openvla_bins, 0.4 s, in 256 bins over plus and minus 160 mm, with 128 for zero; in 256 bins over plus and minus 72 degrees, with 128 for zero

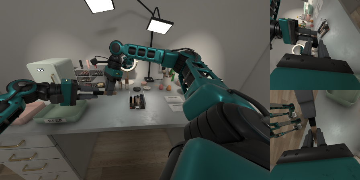R -134 10 458, -28 92 27, -59 -39 71, 16. L -185 13 416, 76 3 65, -28 92 28, 24. Camera 404, 0 -88 -48

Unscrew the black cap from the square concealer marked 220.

128 128 128 128 128 128 29 128 128 128 128 128 128 49
